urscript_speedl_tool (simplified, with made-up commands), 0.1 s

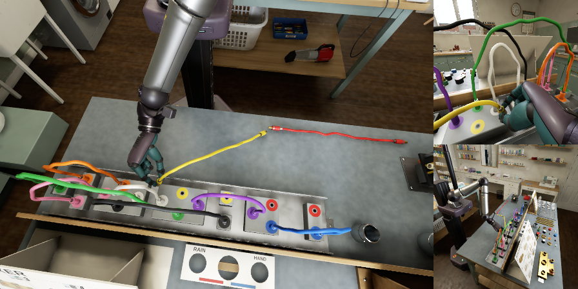R -166 551 142, 34 75 -58, -69 -22 -69, 2, tips 13 34 124, 17 58 126, 7 45 62, -10 43 55, -22 42 50. Base. Camera 1506, 1 91 42, 100 -1 0

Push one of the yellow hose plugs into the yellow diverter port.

speedl(in_tool([0.055, -0.041, 0.058, 0.14, 0.22, 0.62]), a=5)
rq_move(255)
set_thumb([0.000, 0.000, 0.000])
set_index([0.000, 0.000, 0.000])
set_middle([0.000, 0.000, 0.000])
set_ring([0.000, 0.000, 0.000])
set_little([0.000, 0.000, 0.000])
set_base([0.000, 0.000, 0.00])
